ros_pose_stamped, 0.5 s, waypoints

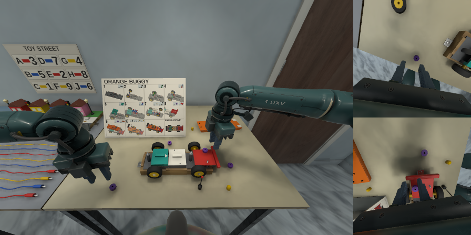R 440 -147 94, 0 0 -100, -99 -16 0, 27. L 310 236 83, 0 0 -100, 21 -98 0, 35. Base. Head 0 35. Camera 117 0 441, 82 0 -57, 0 -100 0
right_pose: {position: {x: 0.4400, y: -0.1474, z: 0.0935}, orientation: {x: -0.762, y: 0.648, z: 0.000, w: 0.001}}
right_gripper: {position: 0.0266}
left_pose: {position: {x: 0.3096, y: 0.2362, z: 0.0828}, orientation: {x: 0.994, y: 0.106, z: 0.000, w: 0.001}}
left_gripper: {position: 0.0348}
base: {forward: 0.0000, left: 0.0000, turn_left: 0.000}
head: {pan: 0.001, tilt: 0.610}

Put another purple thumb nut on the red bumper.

right_pose: {position: {x: 0.4806, y: -0.3168, z: 0.1348}, orientation: {x: -0.759, y: 0.651, z: -0.002, w: 0.003}}
left_pose: {position: {x: 0.3144, y: 0.2220, z: 0.0510}, orientation: {x: 0.973, y: 0.232, z: -0.003, w: 0.000}}
head: {pan: 0.004, tilt: 0.610}
